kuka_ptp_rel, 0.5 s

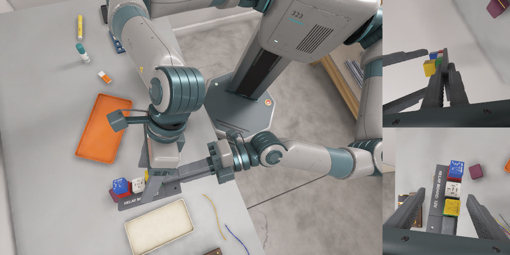R joints 108 41 -83 85 77 -91 -73, 771 -314 1167, 50 -8 -86, -79 -45 -42, 80. L joints 83 7 -77 86 -143 32 -70, 749 -267 1127, 56 -80 -21, 24 40 -88, 10. Torso joints 650. Camera 799 -249 1701, -33 -1 -95, -32 94 10

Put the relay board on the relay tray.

R: PTP_REL {A1 -2.29, A2 -0.45, A3 -0.32, A4 -1.45, A5 -1.57, A6 2.24, A7 -0.66}
L: PTP_REL {A1 0.14, A2 0.00, A3 -0.10, A4 0.04, A5 -0.09, A6 0.10, A7 -0.16}
L: GRIP(0.1)
